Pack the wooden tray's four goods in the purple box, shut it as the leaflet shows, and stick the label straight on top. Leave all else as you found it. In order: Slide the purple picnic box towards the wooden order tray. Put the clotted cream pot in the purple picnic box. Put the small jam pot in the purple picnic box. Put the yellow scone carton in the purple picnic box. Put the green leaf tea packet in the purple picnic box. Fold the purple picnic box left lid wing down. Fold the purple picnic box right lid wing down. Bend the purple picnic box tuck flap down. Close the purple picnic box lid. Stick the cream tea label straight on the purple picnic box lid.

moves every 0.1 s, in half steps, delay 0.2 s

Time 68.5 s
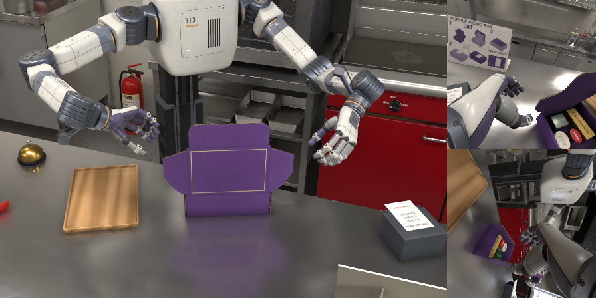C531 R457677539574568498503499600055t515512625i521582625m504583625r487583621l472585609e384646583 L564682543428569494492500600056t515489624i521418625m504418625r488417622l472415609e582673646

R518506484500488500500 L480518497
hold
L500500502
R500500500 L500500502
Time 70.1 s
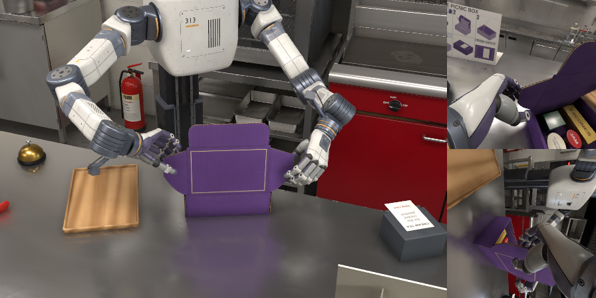C531 R472688535574567506492500600028t515525625i521567625m504568625r487568622l473568609e400652575 L549697542428569494492500600029t515477625i521433625m504433625r488432622l472432609e575683649

Rt500506500i500495500m500495500r500495500l500495500 L500500500t500495500i500505500m500505500r500505500l500505500
Rt500506500i500495500m500495500r500495500l500495500 Lt500488500i500506500m500507500r500492500l501489500
Rt499505500i500494500m500495500r500495500l500495500 Lt502482497i500512496m500510497r501488502l500489500
Rt499506500i500494500m500495500r500495500l500495500 Lt502481496i499512496m501510496r501488502l501489500
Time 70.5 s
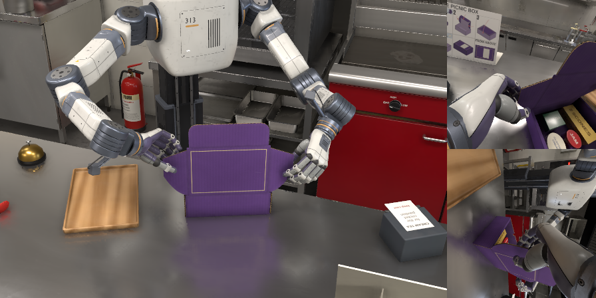C531 R472688535574567506492500600016t516531625i521562626m504562625r487562622l473562609e400652575 L549697542428569494492500600017t515470625i521439625m504439625r488435622l472434609e575683649

Rt500506500i500494500m500495500r500495500l500495500 Lt502485496i499512495m501510495r500488501l502489499
Rt500506500i500494500m500494500r500495500l500495500 Lt502484495i499511495m501510495r500487501l502489498
Rt500506500i500494500m500494500r500495500l500495500 Lt503478491i499511495m500510494r500487500l502489498
Ri500496500m500497500r500494500l500496500 Lt503476489m500511493r500487499l501491498
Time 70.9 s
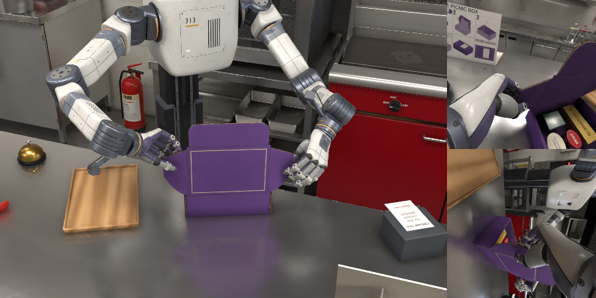C531 R472688535574567506492500600003t515537625i521555626m504556626r487556622l472556609e400652575 L549697542428570494492500600000t517459624i521446623m505446623r488417624l474418608e575683649

Rt501511496i499494497m500498498r500494500l500496500 Lr499487499l500494499
Rt503522490i499489495m501496497r501496499l500498500 Lr499487498l499495499
Rt504531484i499485492m501494496r501495498 Li500511495r499490498l499496499
Rt504529485r501495498
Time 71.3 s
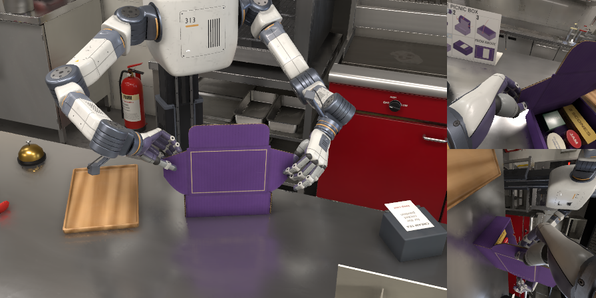C531 R472688535574567506492501600000t515539625i521553626m504553625r487551622l472551609e400652575 L549697542428569494492500600000t516458624i520446623m503447622r488400623l474408607e575683649

Rt503529486i498483492m500493497r501495498l500498500
R498500500
hold
R500498502502506500500l501498499 L501500504500492500500
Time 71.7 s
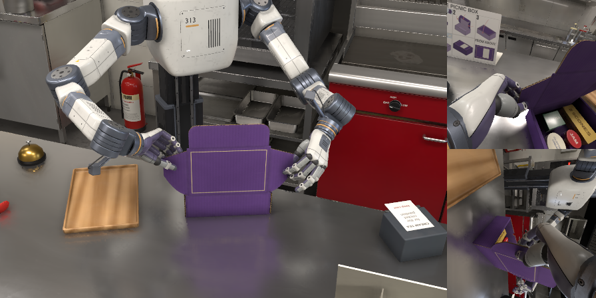C531 R472688535574567506491501600000t515541624i520553625m504552625r487551622l472550609e400652575 L549697542428569494492500600000t517458624i522446623m503447622r487395621l474406606e575683649

R498498508502514500500e470494513 L500500510500484500500
R497498514500526500500e450494521 L498500516500474500500
R498498518500534500500e437494530 L495500519500466500500
R500498518502536500500 L495500521500462500500
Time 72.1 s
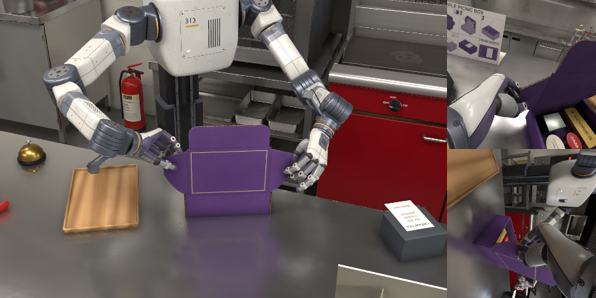C531 R473688536574567499501500600000t515541624i519553625m504552625r487551622l472549609e395651578 L549697543429569487481500598000t517458624i522446623m503447622r487395621l474406606e576687653

R500498518502538499500 L493500521500462500500
R502498517500538498500 L491500520500462500500
R504498517500540500500 L489502520502462500500
R504498517500538500500m501495498r501494497l502499500 L488502518502462500500
